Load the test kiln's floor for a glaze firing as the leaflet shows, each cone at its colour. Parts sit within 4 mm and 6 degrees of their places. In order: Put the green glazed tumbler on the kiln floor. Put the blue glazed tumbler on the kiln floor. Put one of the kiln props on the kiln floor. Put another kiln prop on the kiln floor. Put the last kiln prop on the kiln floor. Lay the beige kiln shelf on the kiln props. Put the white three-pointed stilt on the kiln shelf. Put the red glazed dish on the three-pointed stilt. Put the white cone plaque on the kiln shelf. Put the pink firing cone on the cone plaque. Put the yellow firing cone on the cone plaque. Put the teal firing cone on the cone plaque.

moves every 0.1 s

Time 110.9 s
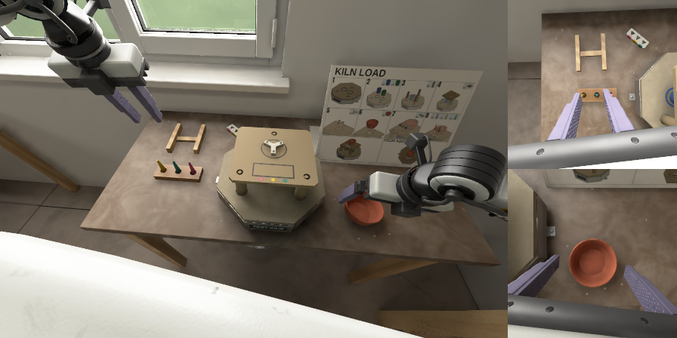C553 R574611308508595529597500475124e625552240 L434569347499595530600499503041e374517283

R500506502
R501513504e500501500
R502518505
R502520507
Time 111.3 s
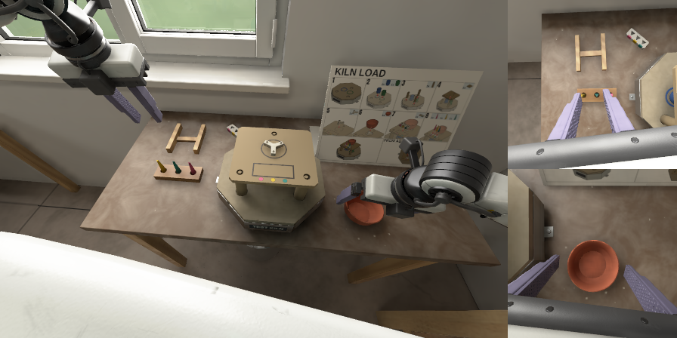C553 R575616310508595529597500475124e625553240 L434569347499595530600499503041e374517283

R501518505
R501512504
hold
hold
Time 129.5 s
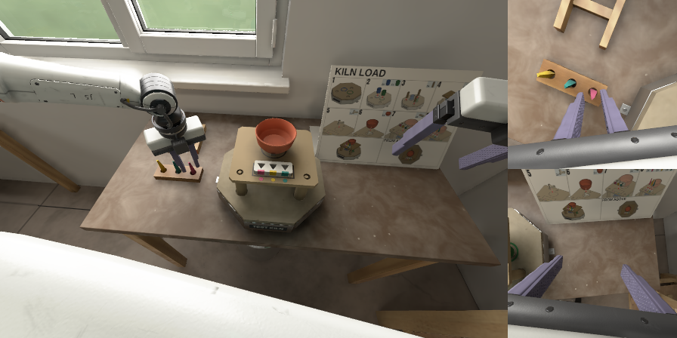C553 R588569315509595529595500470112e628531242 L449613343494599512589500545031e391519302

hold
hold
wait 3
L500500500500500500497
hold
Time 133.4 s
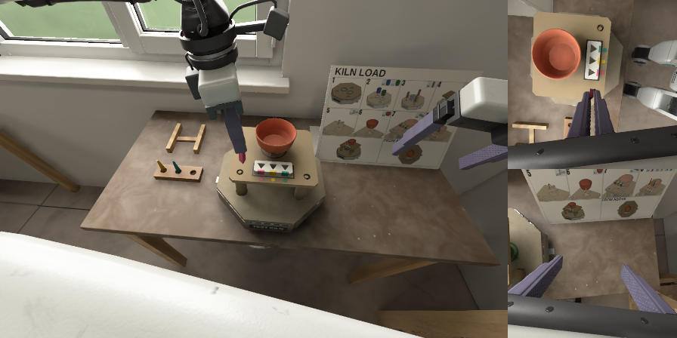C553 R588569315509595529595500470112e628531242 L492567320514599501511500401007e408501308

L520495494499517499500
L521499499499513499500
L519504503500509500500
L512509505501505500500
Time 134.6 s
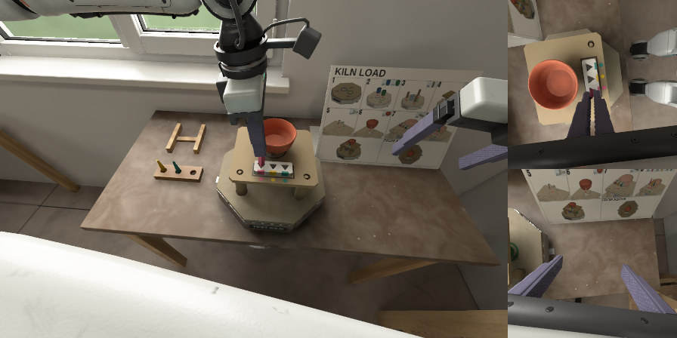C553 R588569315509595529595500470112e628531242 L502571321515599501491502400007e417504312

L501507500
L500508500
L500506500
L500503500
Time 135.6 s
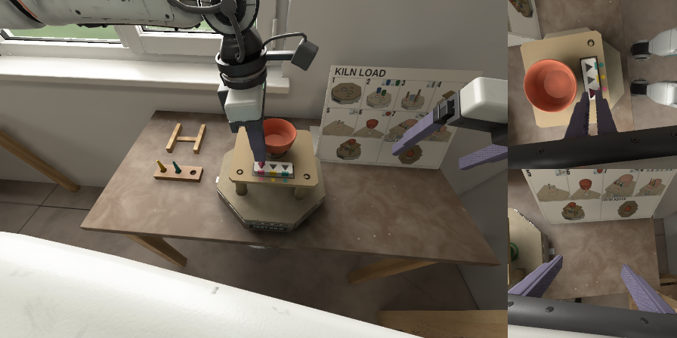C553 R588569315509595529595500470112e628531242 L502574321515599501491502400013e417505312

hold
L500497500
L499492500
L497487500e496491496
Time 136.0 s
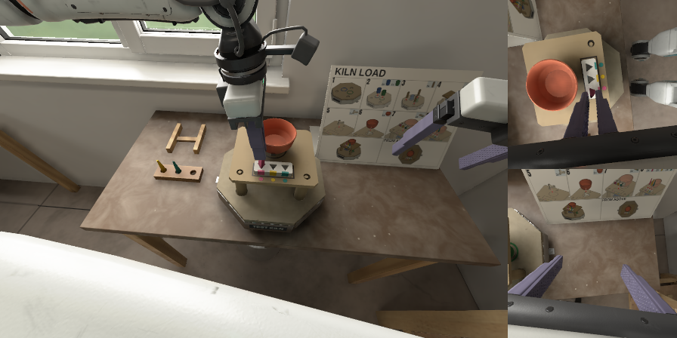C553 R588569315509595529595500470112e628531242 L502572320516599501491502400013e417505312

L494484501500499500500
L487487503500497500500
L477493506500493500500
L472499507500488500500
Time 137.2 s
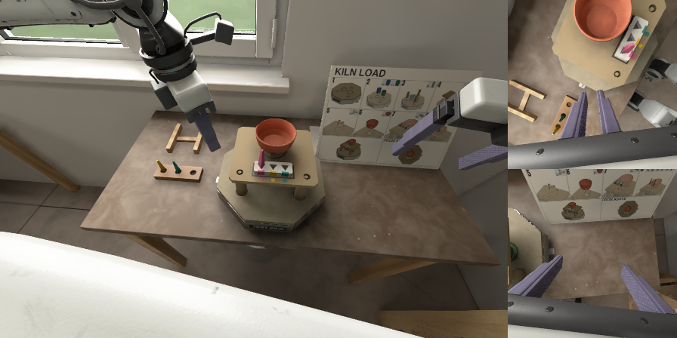C553 R588569315509595529595500470112e628531242 L474573329512599509553502415022e394506301

L479508507500482500500
L479508506499482500503
L479509506499482500500
L479509506500481500500
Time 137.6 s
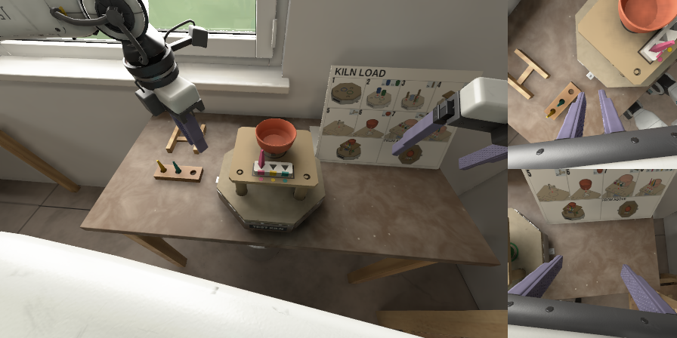C553 R588569315509595529595500470112e628531242 L465577331510599511572500431025e388508297

L478509506500481501500
L478510506500482501505
L479510507500482500500
L479510506500482500500
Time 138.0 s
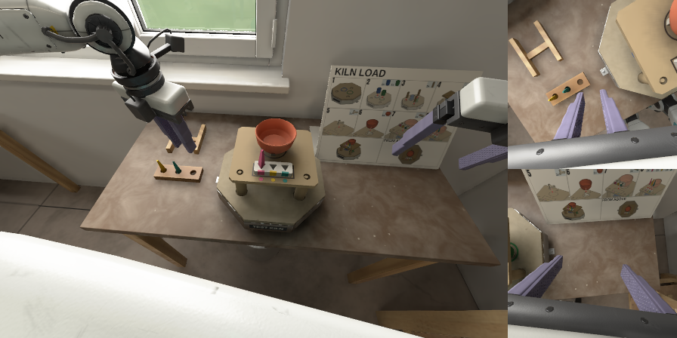C553 R588569315509595529595500470112e628531242 L455581334506599514591500458030e383511294

L479510506500482500500
L479510506500481500500
L479510506500481500500e494502493
L480511506500482500500
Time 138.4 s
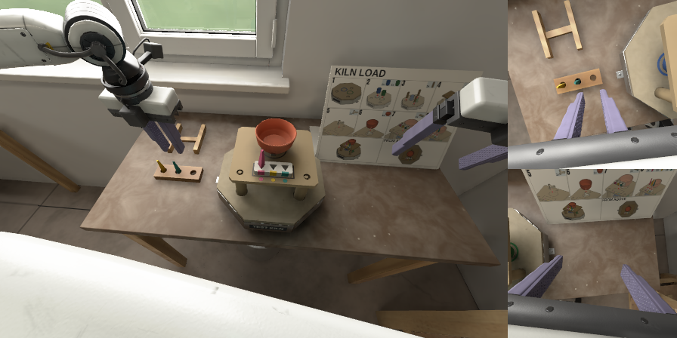C553 R588569315509595529595500470112e628531242 L446586337502599514598500482030e379514290

L480511506500482500500
L480512506500481500500
L480512505500481500500
L480512505500482500500
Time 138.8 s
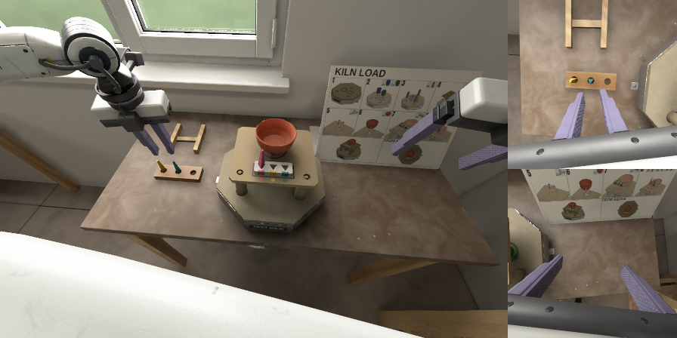C553 R588569315509595529595500470112e628531242 L437591339499599514599500511030e377517287

L480512506500482500500
L479515507500483500500
L477520507500484500500
L479521507500488500500
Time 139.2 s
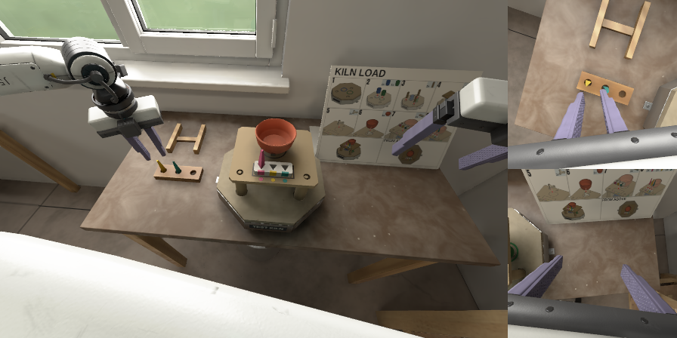C553 R588569315509595529595500470112e628531242 L427599342495599513592500539030e374520285

L487519505500494500500
L494513503
L498506501
hold
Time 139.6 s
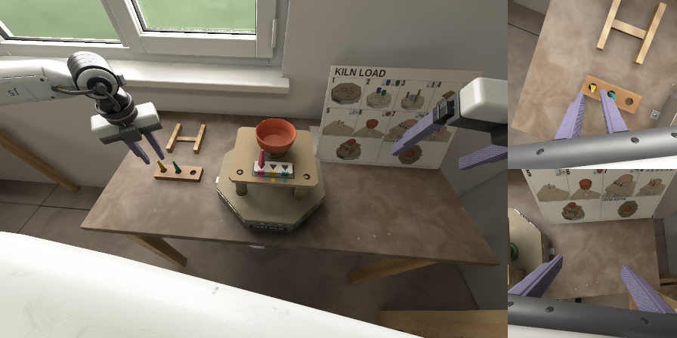C553 R588569315509595529595500470112e628531242 L424604344495599513591499542030e374522285

hold
L501505501500498500500
L501510503500497500500
L500515503500497501500
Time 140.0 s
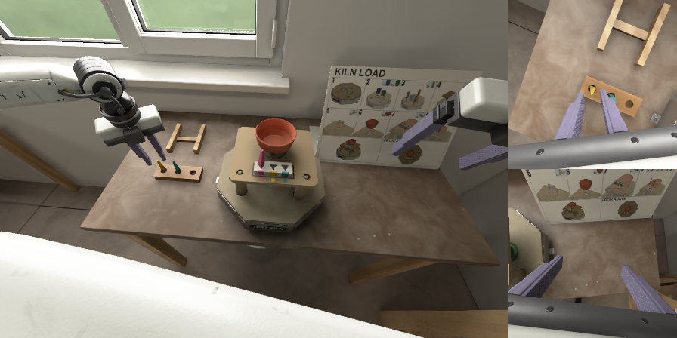C553 R588569315509595529595500470112e628531242 L424606344494599513590500544030e375522286

L500517502e504501506
L500514502500499500500e503498504
L499510502e502500503
L499505501
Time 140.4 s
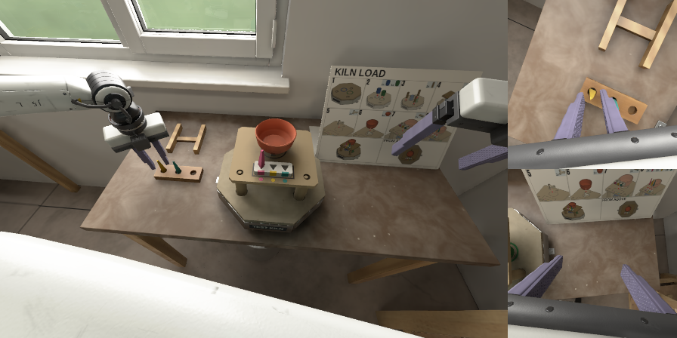C553 R588570315509595529595500470112e628531242 L424613345493599512589500546030e376523288

hold
hold
L501500500500500500477
hold
hold
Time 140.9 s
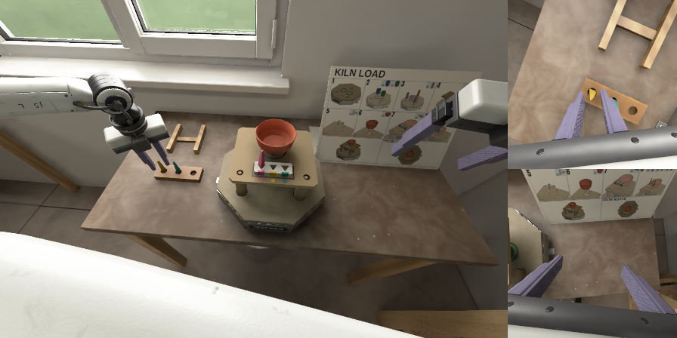C553 R588570315509595529595500470112e628531242 L424613345493599512589500546030e376523288

hold
hold
hold
hold
L500499500500500500497
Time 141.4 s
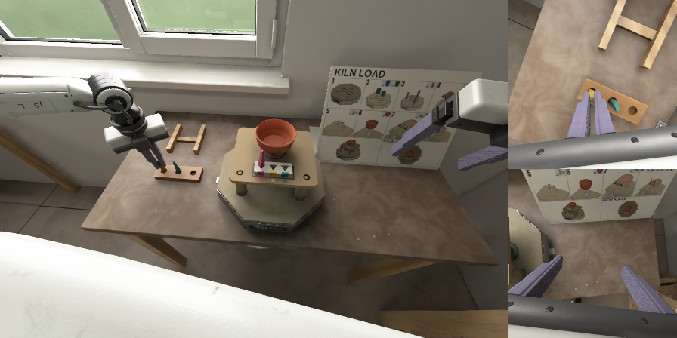C553 R588570315509595529595500470112e628531242 L424613345493599512589500546008e376523288

hold
L500500500
hold
L500499500
L500495500
L500489500
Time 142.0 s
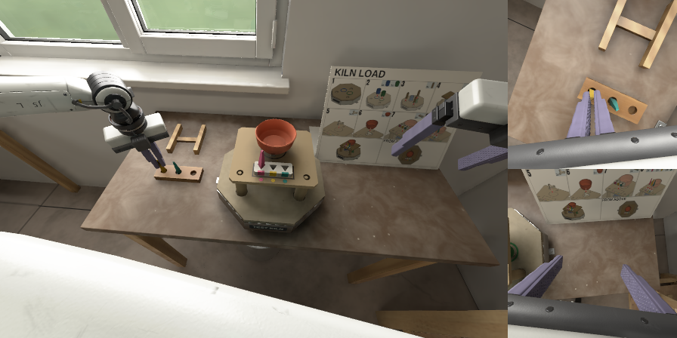C553 R588570315509595529595500470112e628531242 L424612345493599512589500546008e376523288

L501481500500501500500
L503474499500503500500
L508467498500508500500
L512463497500513500500
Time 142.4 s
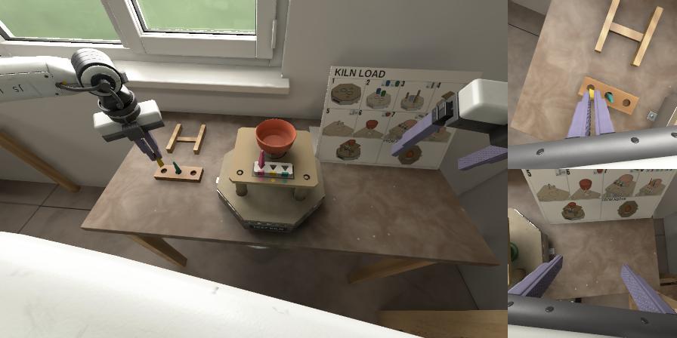C553 R588570315509595529595500470112e628531242 L425603345494599513590500543008e375521286

L515467496500516500500
L517473495499518500500
L518476495499519500500e505488503
L519478495500518500500
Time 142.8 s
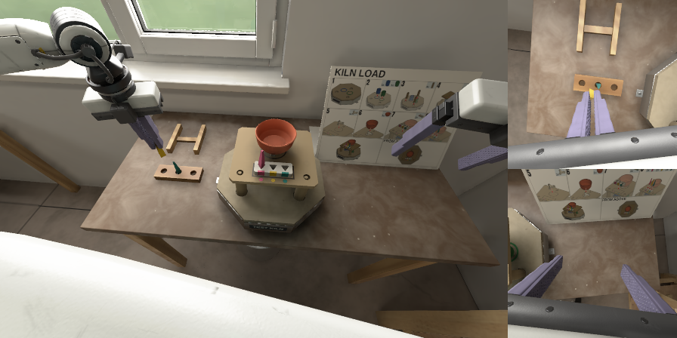C553 R588569315509595529595500470112e628531242 L433587343498599514599500515008e376516286

L519479495500518500500
L520479495500518500500
L522481494500518500500
L522481494500518500500
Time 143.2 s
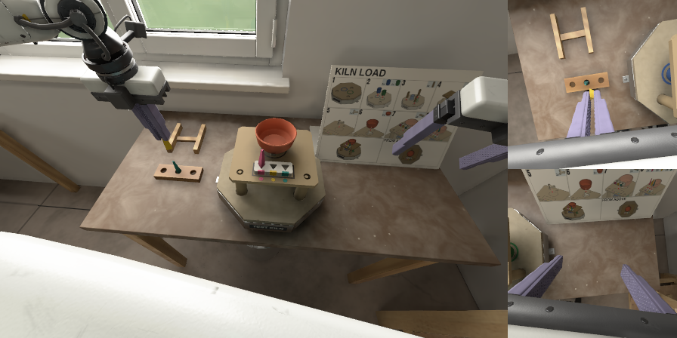C553 R588569315509595529595500470112e628531242 L441579341501599514600500490008e379512289

L522482494500518499500
L523483494499518499500
L524483493499519500500
L524484493500519500500
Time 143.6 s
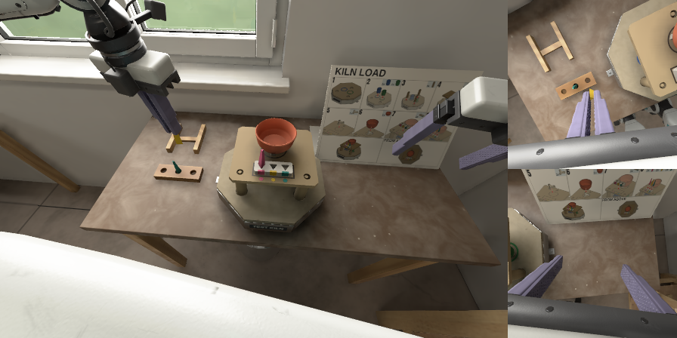C553 R588569315509595529595500470112e628531242 L453570337506599512591500459008e383508292

L524485493500518500500
L525485493500518500500e513488508
L525486493500518499500e514488508
L525486493500518499500
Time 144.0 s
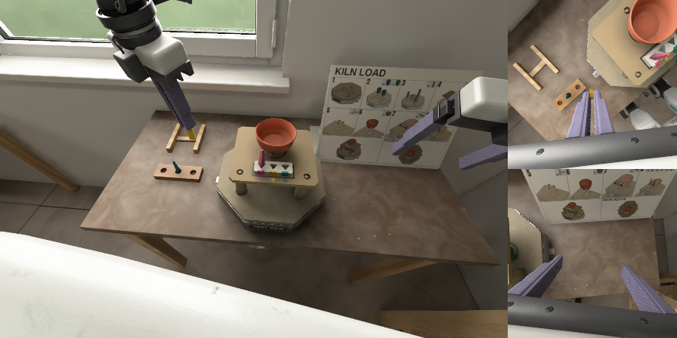C553 R588569315509595529595500470112e628531242 L463563334509599511576500435008e389504296

L525487492500518500500
L526488492500518500500
L526488492499518499500
L526488492499518500500
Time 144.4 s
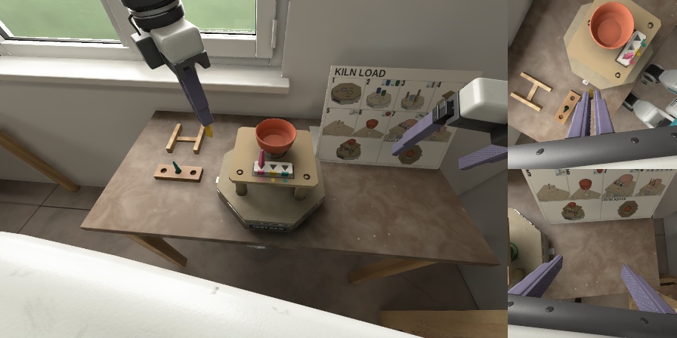C553 R588569315509595529595500470112e628531242 L474558331512599508557500418008e396500301

L526489492500518500500
L527491492500518499500
L527492492500518499500
L527492492500518500500e523492507
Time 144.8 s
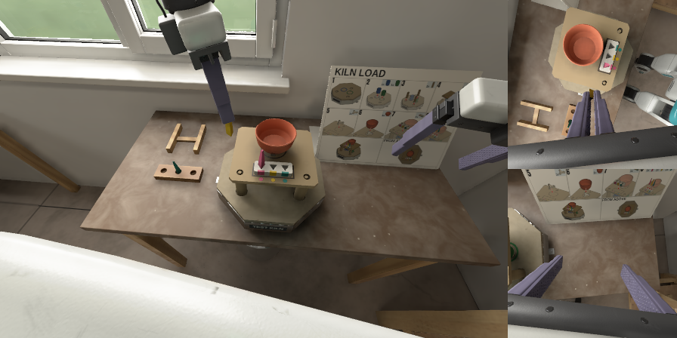C553 R588569315509595529595500470112e628531242 L485554327514599504532499405008e406498305

L528493491500519500500
L529494491500518500500
L532498491500516499500
L533503491500514499500
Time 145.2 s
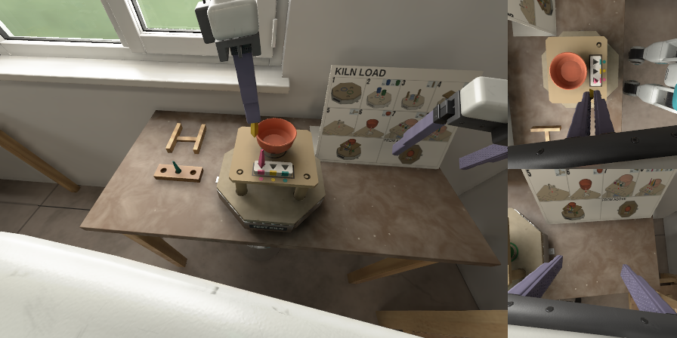C553 R588569315509595529595500470112e628531242 L500551323514599499502499400008e418495309

L527512492500510500500
L518520495500505500500
L508530498500502499500
L502536499
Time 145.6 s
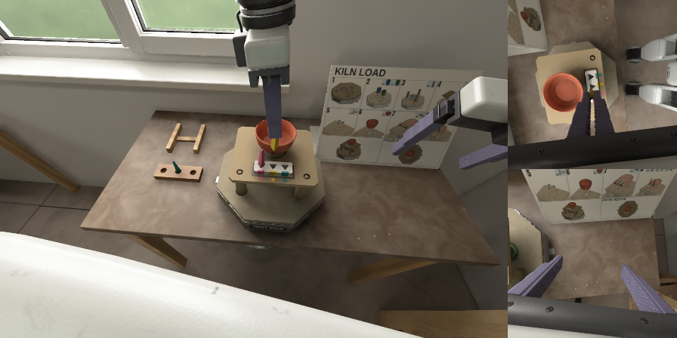C553 R588569315509595529595500470112e628531242 L509557320513599498492499400008e425499312

L499532500e497510504
L499522500
L500510500
L500503500
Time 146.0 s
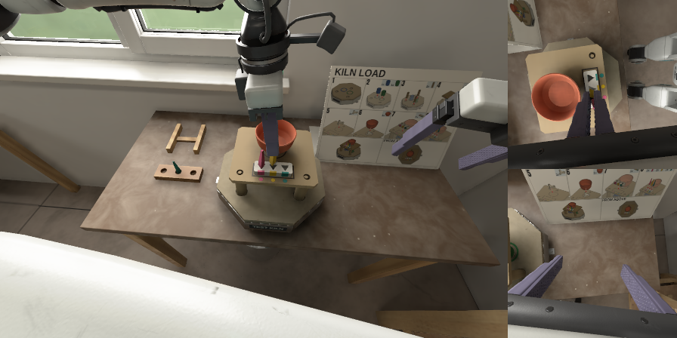C553 R588569315509595529595500470112e628531242 L509570320514599498491499400008e424503313

L500500500
hold
L500501500
L501505500500499499500
L502509499
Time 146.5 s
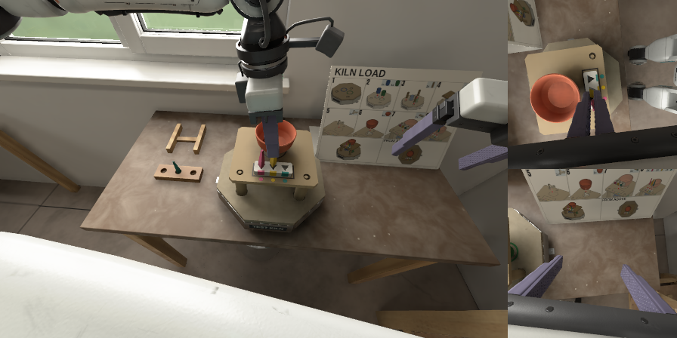C553 R588569315509595529595500470112e628531242 L509571320515599498492499400008e424503314

L501509499500499499500
L500507500
L500506500
L500506500
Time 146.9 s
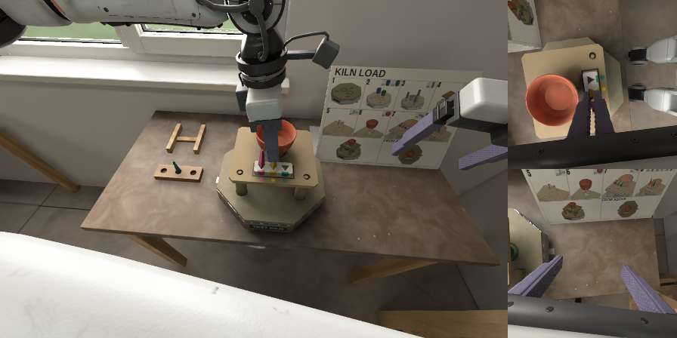C553 R588569315509595529595500470112e628531242 L509575320516599498493499400008e424505314

hold
hold
L500502500500500500506
hold
hold
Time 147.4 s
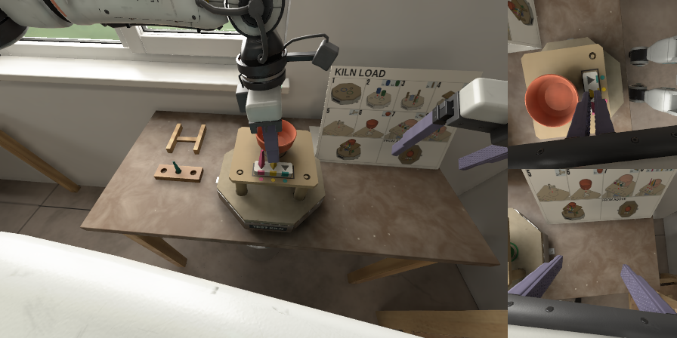C553 R588569315509595529595500470112e628531242 L509575320516599498493499400008e424505314

hold
L500499500
L499494500
L498489501
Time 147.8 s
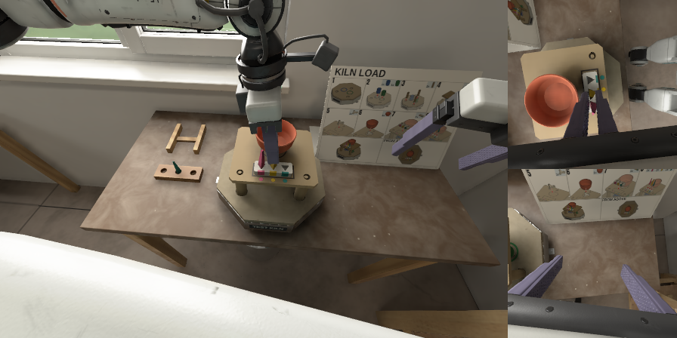C553 R588569315509595529595500470112e628531242 L509575320516599498493499400014e424505314

L497483501
L495480501500498500500
L487481503500495500500
L481485506500491500500
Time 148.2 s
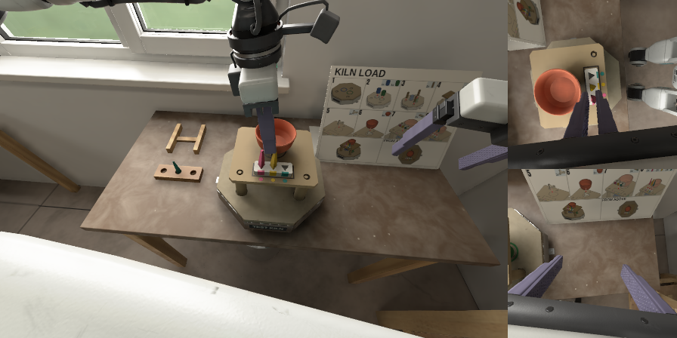C553 R588569315509595529595500470112e628531242 L506567321516599499496499400014e420502312

L477491507500486500500
L476498507500483501500
L476502508500482501500
L478505508500482500504
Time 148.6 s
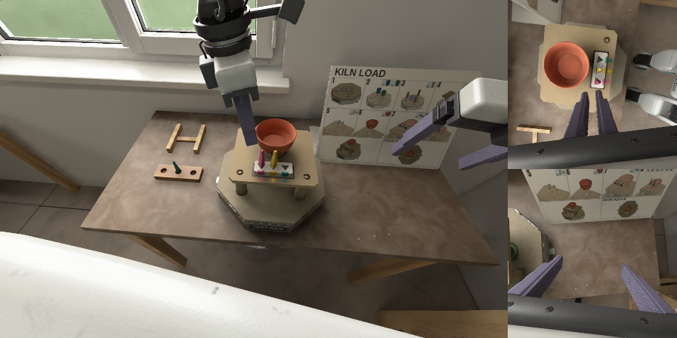C553 R588569315509595529595500470112e628531242 L497565324516599502517500401014e411501309

L478507507500482500500e482499491
L478507507500482501506
L479507507500482501500
L479509506500481500503
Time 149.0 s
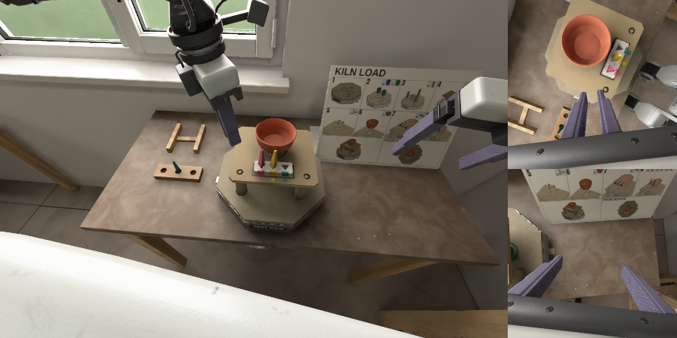C553 R588569315509595529595500470112e628531242 L487567327514599506544500410020e403501305

L479509507500481500500
L479509507500482501500
L479510507500482501500
L479511506500482500505
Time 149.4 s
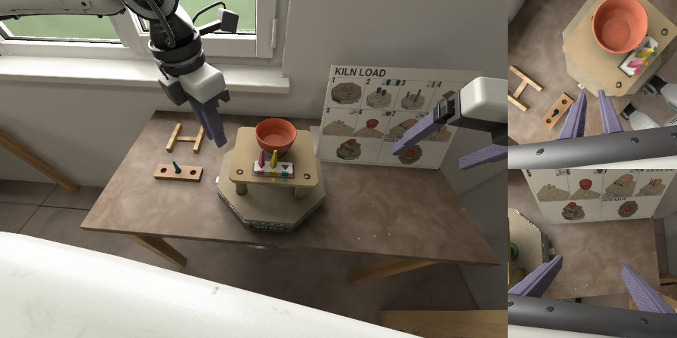C553 R588569315509595529595500470112e628531242 L476572330511599511571500429023e397504302

L480511506500482500500
L480511506499482501500
L480511507500481501500e491502494
L480511507500481500503e490502493
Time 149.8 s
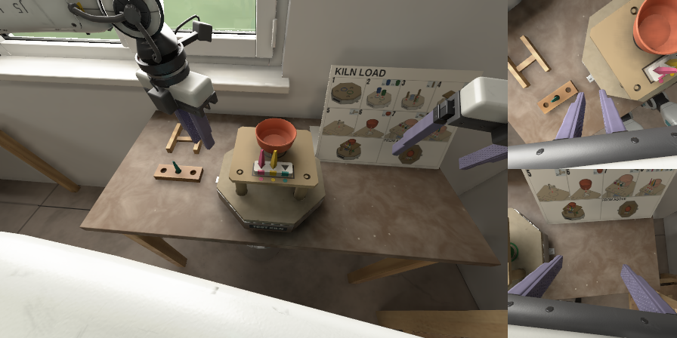C553 R588569315509595529595500470112e628531242 L469576333508599512586500449028e392506299

L480511506500482500500
L480513506500482500500
L480513505500482500500
L481513506500482501500
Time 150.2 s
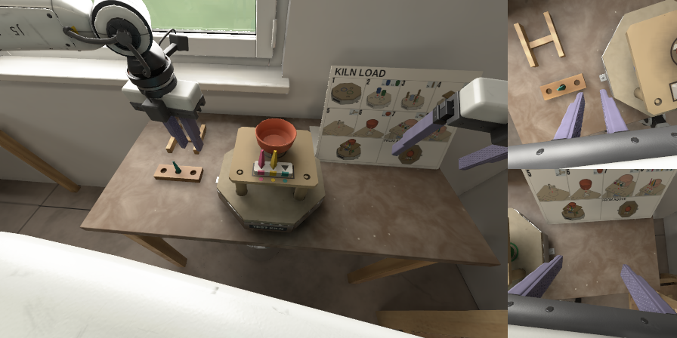C553 R588569315509595529595500470112e628531242 L460582336504599514597499475031e387509297

L481513506500482501500
L481513506500481500500
L481514505500481500500
L482514505500482500500
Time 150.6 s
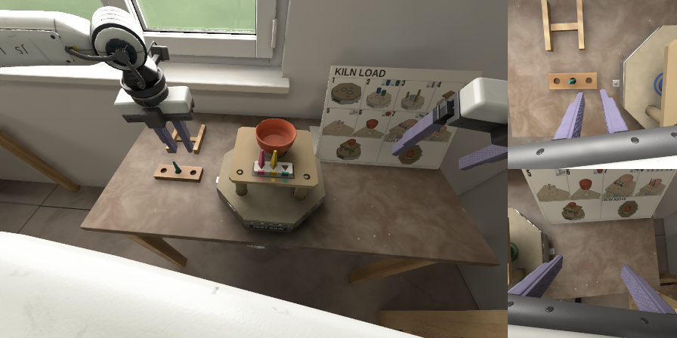C553 R588569315509595529595500470112e628531242 L450589338499599514600499508031e384512295

L482514506500482500500e497502497
L481516506499482500500e498503498
L480520507500483500500
L479523506500486501500
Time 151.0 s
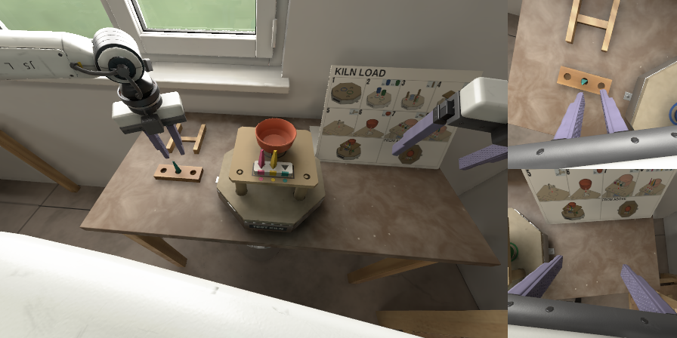C553 R588569315509595529595500470112e628531242 L441596341496599513594499535031e382514293

L485522505500491501500
L492518504500496500500
L496510502
hold
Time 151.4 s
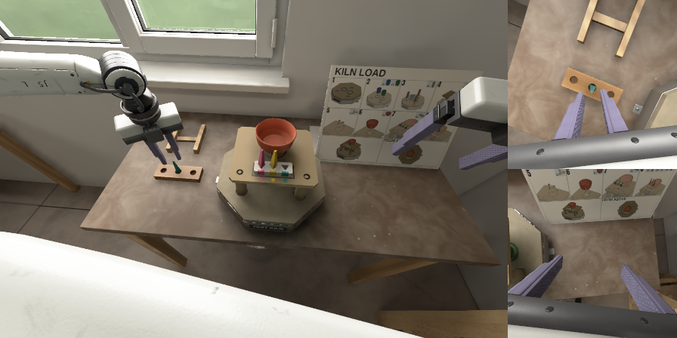C553 R588569315509595529595500470112e628531242 L437604343494599512590500543031e381517293

hold
hold
L500505501
L499510501
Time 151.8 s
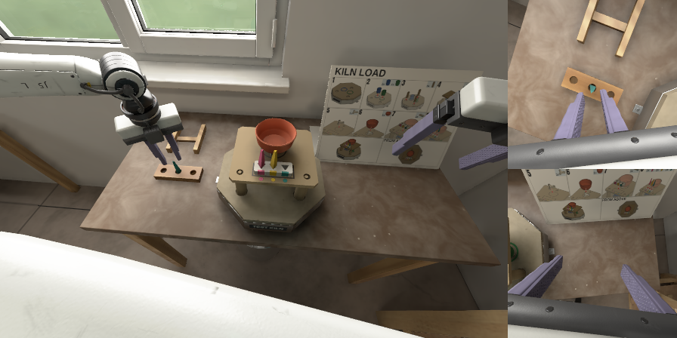C553 R588569315509595529595500470112e628531242 L437605343494599512590500543031e381518293

L498515501
L499517501
L499515502
L499510502
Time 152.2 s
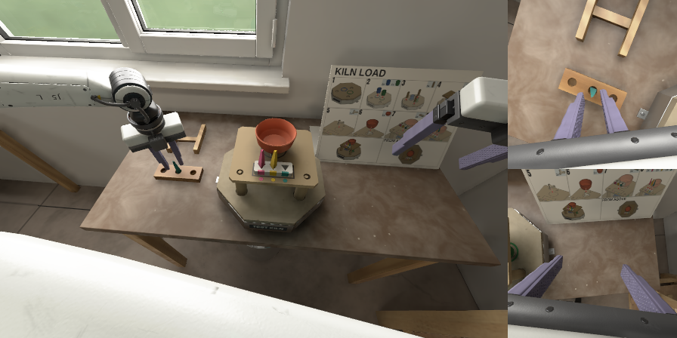C553 R588569315509595529595500470112e628531242 L436611343494599512591500543031e382520295

L500505501
hold
hold
L500500500500499500476
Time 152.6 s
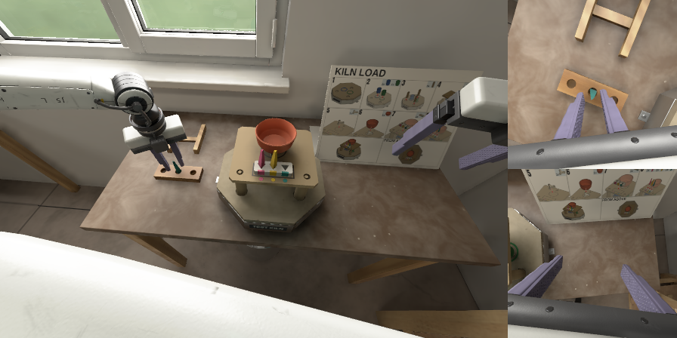C553 R588569315509595529595500470112e628531242 L436613344494599512591500543031e382520295

hold
hold
hold
hold
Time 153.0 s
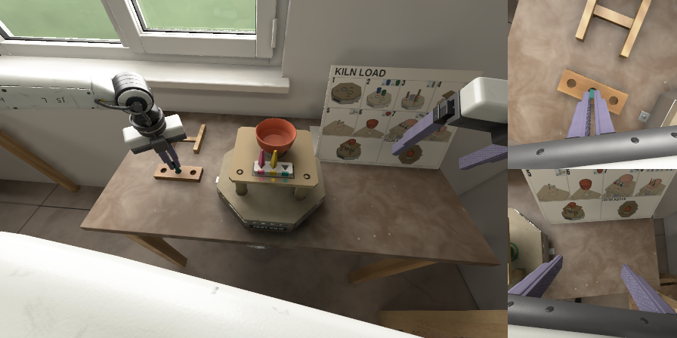C553 R588569315509595529595500470112e628531242 L436613344494599512590500543008e382520295

hold
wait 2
L500494499
L500488499
L502480499500502500500
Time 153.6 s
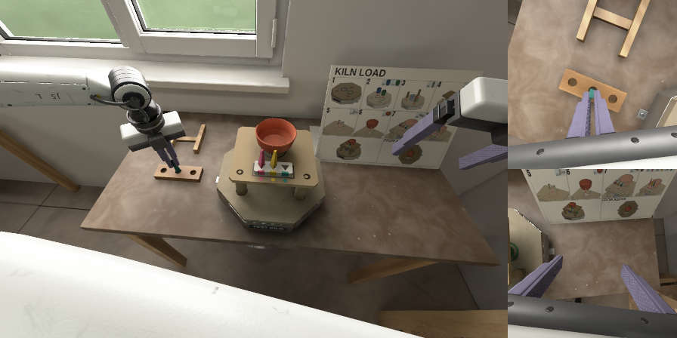C553 R588569315509595529595500470112e628531242 L436609343494599512590500543008e382520294

L505474499500504500500e498489496
L511469497500508500500e502487499
L518468496500513500500e504487501
L520472495500517500500
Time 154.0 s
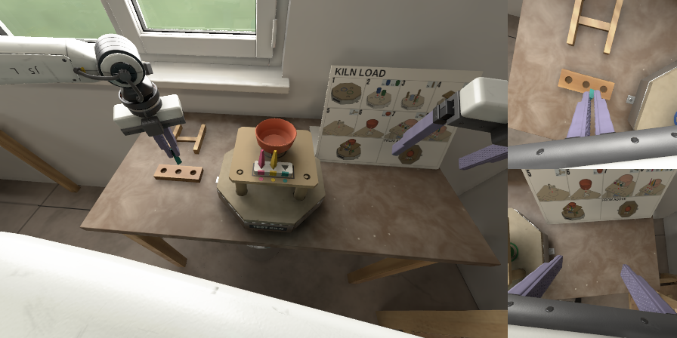C553 R588569315509595529595500470112e628531242 L442596342496599514596500528008e382515294

L519477495500518500500
L519480495500518500500
L518481495500518500500
L519481495500518500500
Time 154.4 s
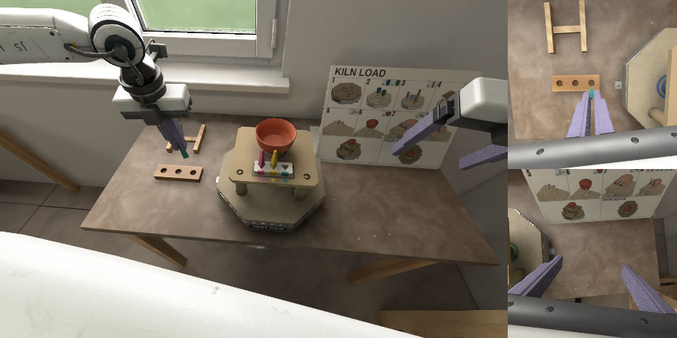C553 R588569315509595529595500470112e628531242 L450586340500599515600500500008e384511295

L520482494499518500500
L521483494499518500500
L521483494500518499500
L521483494500518499500e509489504
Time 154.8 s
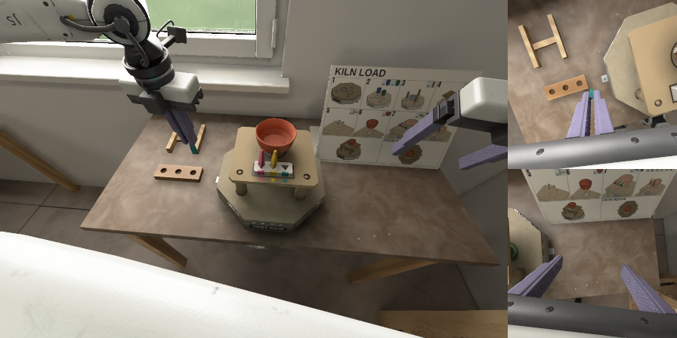C553 R588569315509595529595500470112e628531242 L460579337504599513596499472008e388508297

L521483494500518500500
L522484494500518500500
L522485494500518500500
L521485493500517500500
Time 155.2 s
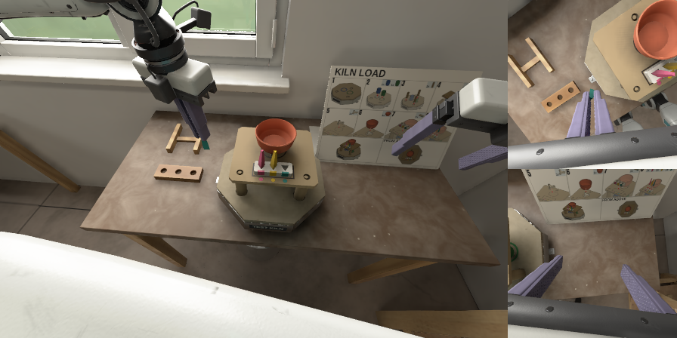C553 R588569315509595529595500470112e628531242 L468572335507599512586500450008e393504300

L522485493500518499500
L523485493500518499500
L523486493499518500500
L523486493500518500500
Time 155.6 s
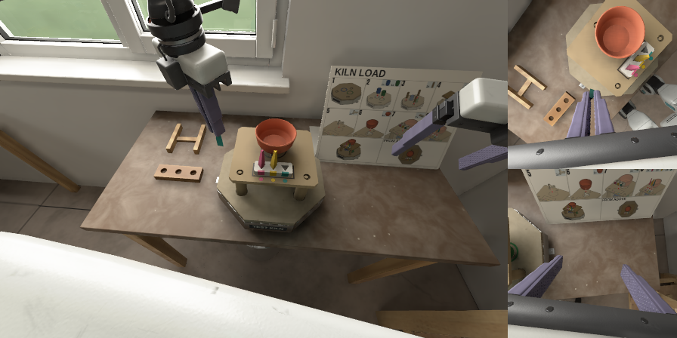C553 R588569315509595529595500470112e628531242 L478566331510599509569499428008e400501303

L523487493500518500500
L523487493500518500500
L523487493500517500500e518492505
L523488493500517500500e518493505
